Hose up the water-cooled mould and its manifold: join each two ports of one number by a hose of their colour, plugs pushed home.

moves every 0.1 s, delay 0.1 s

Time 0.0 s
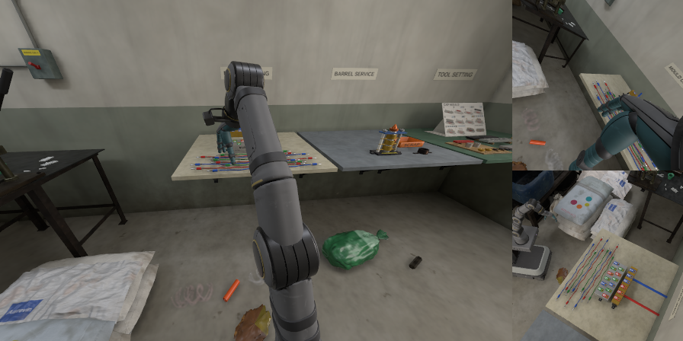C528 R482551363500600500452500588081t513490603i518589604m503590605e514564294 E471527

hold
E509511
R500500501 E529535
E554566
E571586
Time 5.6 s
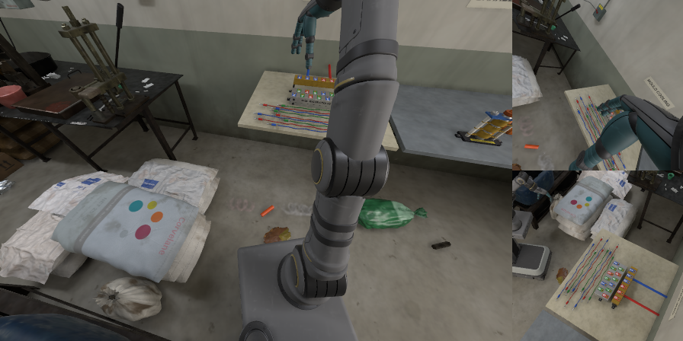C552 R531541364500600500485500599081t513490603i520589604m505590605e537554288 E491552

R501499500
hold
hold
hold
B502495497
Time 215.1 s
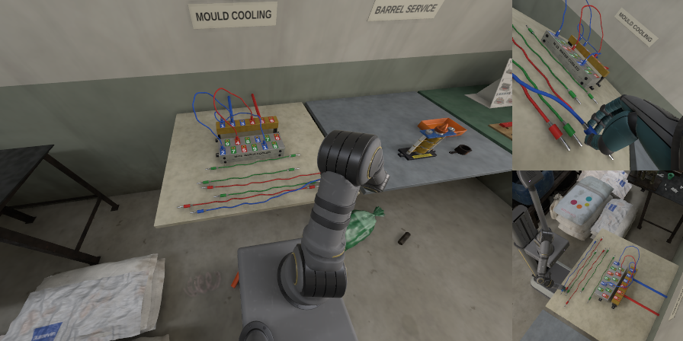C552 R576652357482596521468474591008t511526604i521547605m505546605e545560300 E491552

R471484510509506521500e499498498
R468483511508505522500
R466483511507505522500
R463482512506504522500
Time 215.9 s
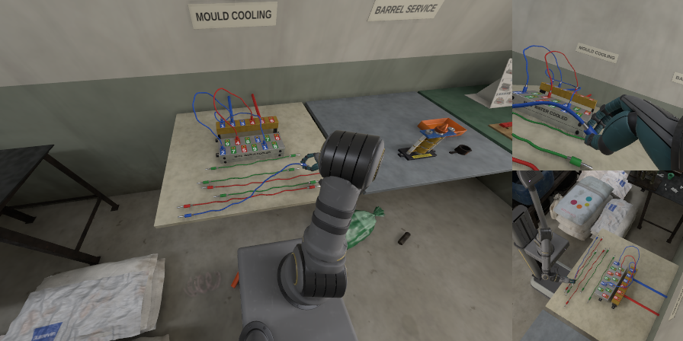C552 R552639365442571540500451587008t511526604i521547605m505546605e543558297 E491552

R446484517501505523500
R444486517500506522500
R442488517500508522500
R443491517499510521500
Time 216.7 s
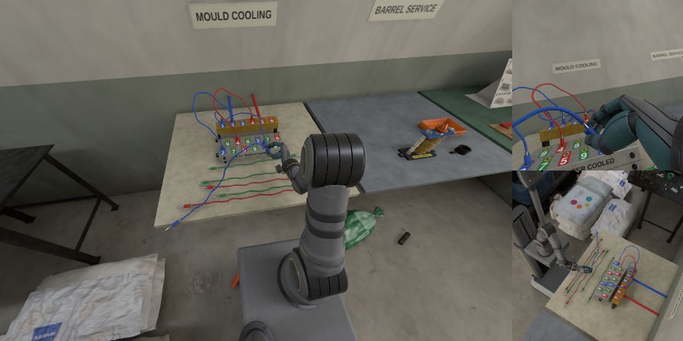C552 R514630377424535555541461582008t511526604i521547605m505546605e534557295 E491552

R461498515498516517500
R464499515499517517500
R466499515499517517500e476509506
R469499516499517516500t505524491i497489495m499489494
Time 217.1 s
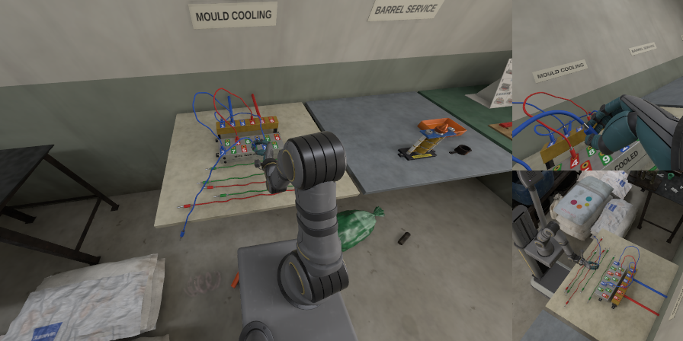C552 R501628382430521568562473573008t511526604i521547605m505547605e527558296 E491552

R470499519498517516500
R472501529498516515500
R474502541498514513500
R481503554499509508500
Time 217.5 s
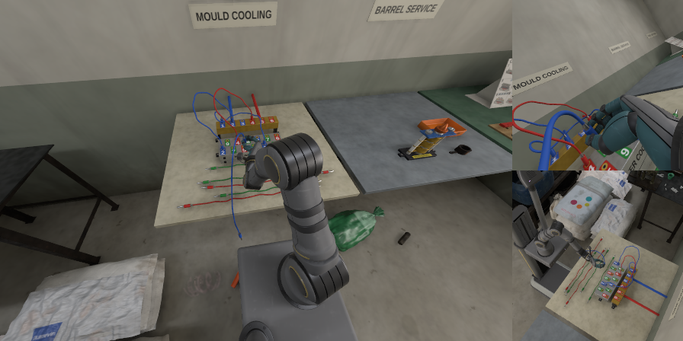C552 R491628390441511580579487560008t510526604i520546605m504547605e519562299 E491552

R488503562
R494504567
R496504569
R496504568t506524491m500488493
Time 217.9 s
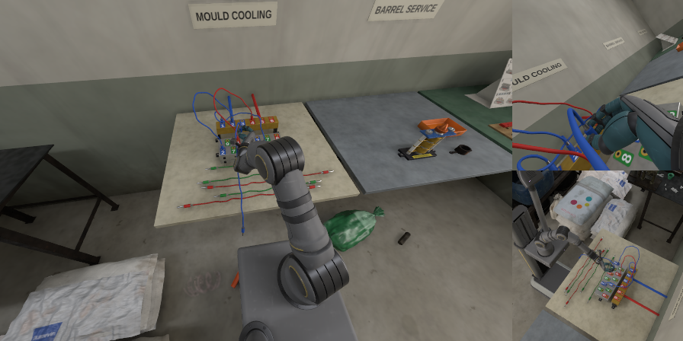C552 R486629411445508583583492555008t510526604i520546605m504547605e515572308 E491552

R497504566
R497504557
R498505546
R499504529
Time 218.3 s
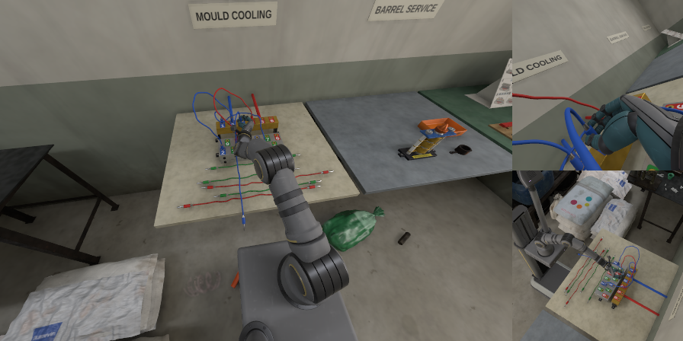C552 R484630432445508583583492555008t511526604i520546605m504546605e514586318 E491552

R500502515
hold
hold
hold
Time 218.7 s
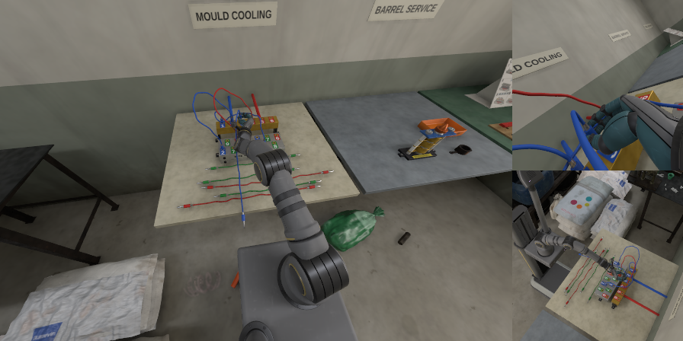C552 R484631437445508583583492555008t511526604i520546605m504546605e514593321 E491552

hold
hold
R500501502
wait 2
R500501501
hold
R500501501
hold
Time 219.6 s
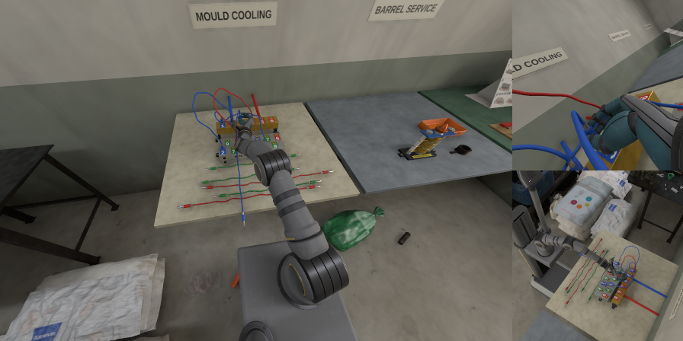C552 R485631437445508583583491555008t511526604i520546605m504546605e514593321 E491552

R500501504498500500500
R501501509496500500500
R502500513494500501500
R502500516493500501500
R502500516492500501500
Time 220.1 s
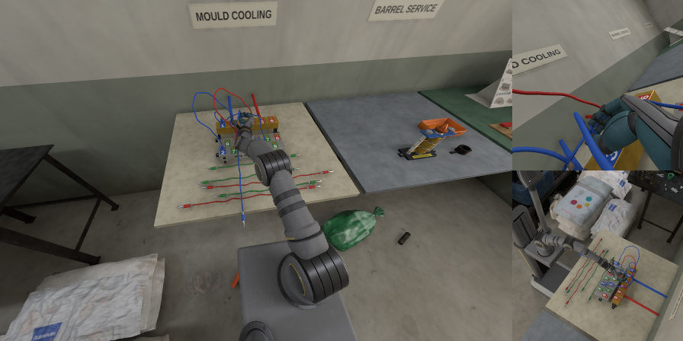C552 R485631439445511583583493556008t511526604i520546604m504546605e515594322 E491552

R501501516492500500500
R500501513493500500500
R500502508
R500504504
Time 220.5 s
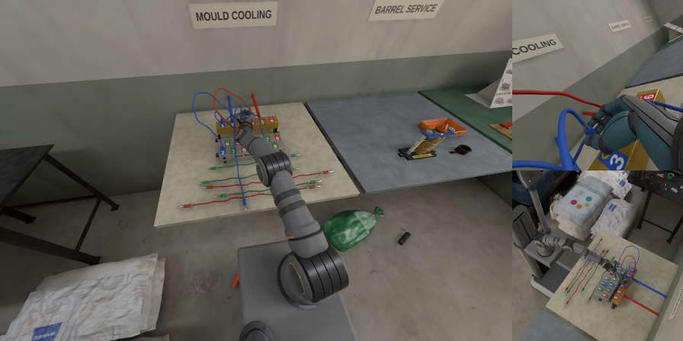C552 R486631444445518582583499556008t511526604i520546604m504546604e516598323 E491552

R500506501
R500507501
R500507501
R500506501
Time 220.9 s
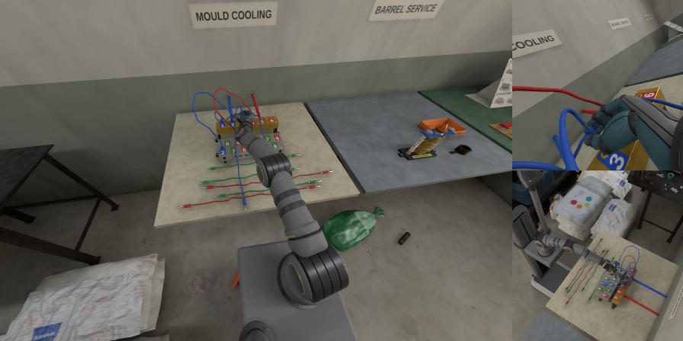C552 R486633445445519582583500556008t511526604i520546604m504546604e516599323 E491552

hold
Rt504525490i497488495
hold
hold
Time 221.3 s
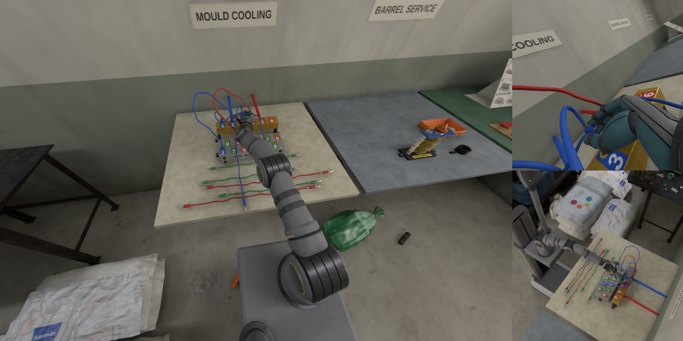C552 R486633445445518582583500556008t513526604i521547605m504546604e516600324 E491552

R499502501
R498499501
R499496501
R499493499t503525490i496487494
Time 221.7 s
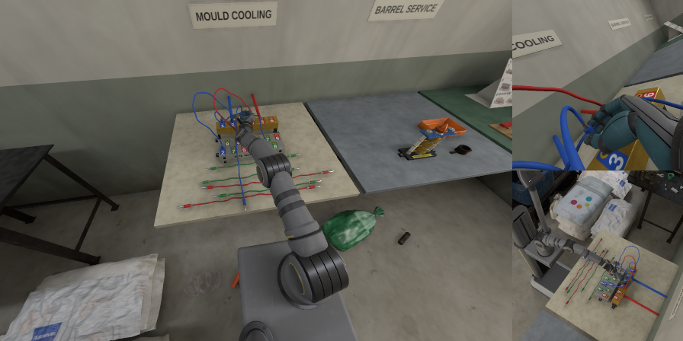C552 R486633445445519582583500556008t512526604i521547605m504546604e516600324 E491552

R499493492
R498495484
R497498480500501500500t503524490i499488495
R497499482
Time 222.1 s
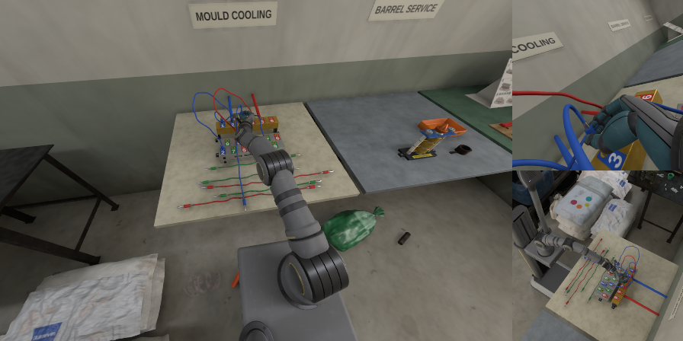C552 R485631441445519582583500556008t512526604i517547605m503546604e516595322 E491552

R498500489
R499500495
hold
hold
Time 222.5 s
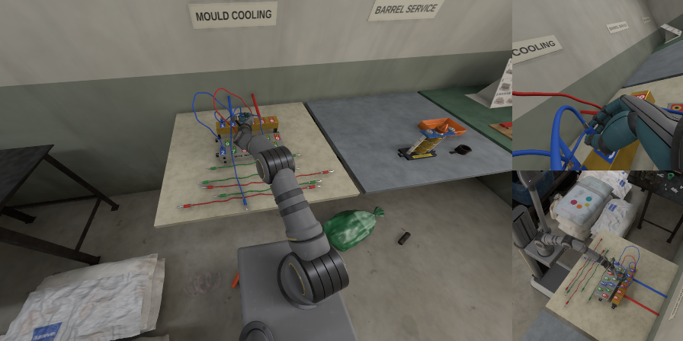C552 R485630437446519582583500555008t511526604i518547605m503546604e515590320 E491552

hold
R500501506
R500502512500500499500
R501502516t502524490
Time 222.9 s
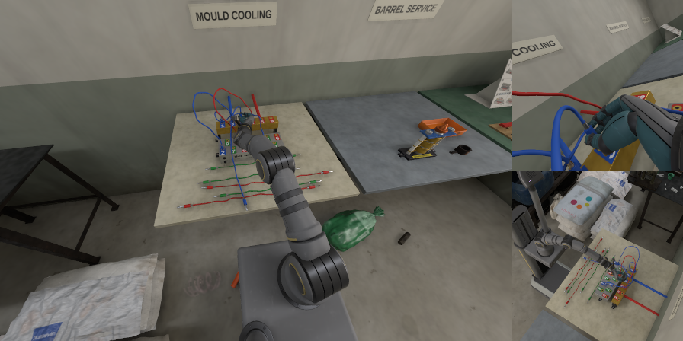C552 R485631438446519582583500555008t511526604i518547605m503546604e515590320 E491552

R501502517500500499500
R501501517500500499500
R501502516
R501503512500500499500
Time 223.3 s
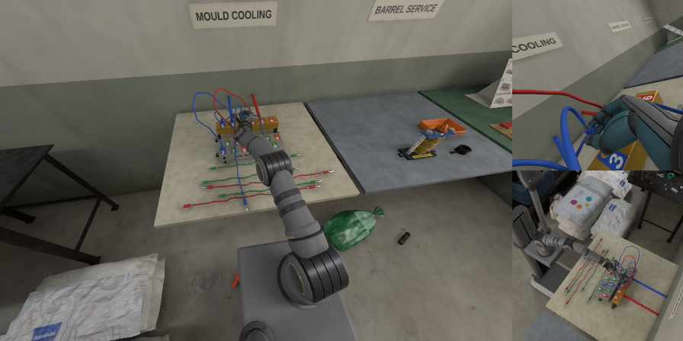C552 R485631444446520582583499555008t511526604i518547605m503546604e515596322 E491552

R500505506
R500506502
R499506501
R499506501
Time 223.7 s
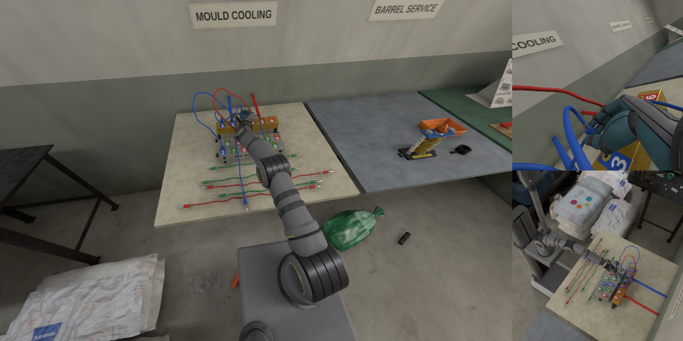C552 R486632446446520582583498555008t511526604i518547605m503546604e515601324 E491552

R499506501
hold
Rt501524490
R500501501
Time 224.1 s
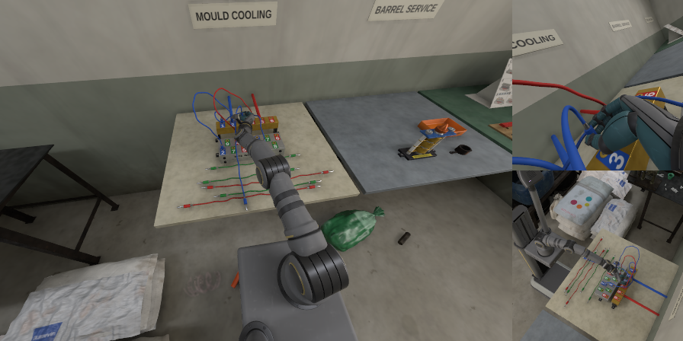C552 R485634446446520582583498555008t511526604i518547605m503546604e515602324 E491552

hold
hold
R500505501t504534483i498483492m500484490
R500509501t506538478i498480490m500481488
R500512501t506539478i497480490
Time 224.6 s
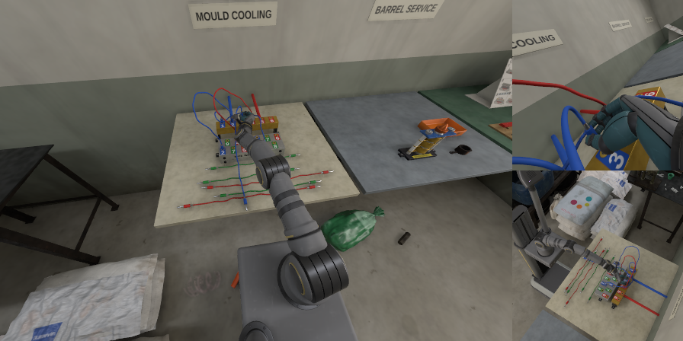C552 R485634446446520582583498555008t510526604i518547605m504546604e515602324 E491552

R500513501m498483490
R500512501
Ri496479489
hold
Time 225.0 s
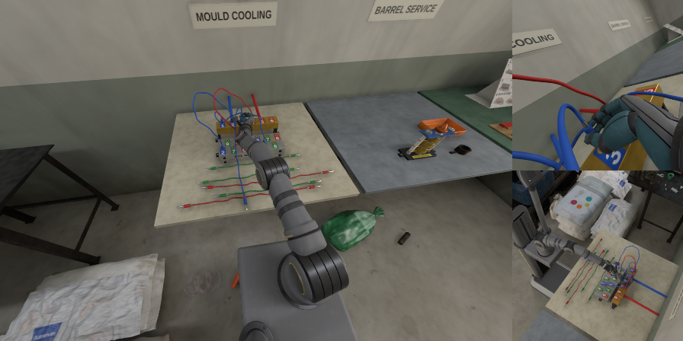C552 R486636446446519582584498555007t513527604i520547605m506546604e515604325 E491552

hold
hold
hold
hold
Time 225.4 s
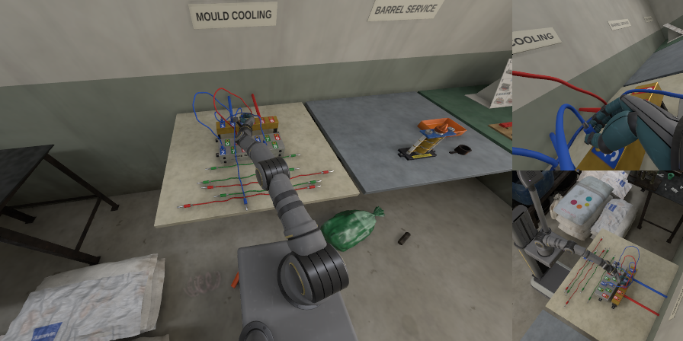C552 R486637446446519582583498555007t512527604i519547605m506546604e515604325 E491552

hold
hold
hold
R500502502t501529486i497485493m498488493
